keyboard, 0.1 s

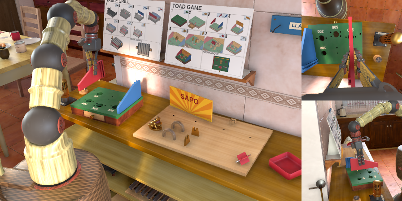R -346 628 1591, -6 99 -13, -87 1 50, 11. Base. Camera 829, -3 46 89, 100 6 0

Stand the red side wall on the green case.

> a12 f14 w9 x11
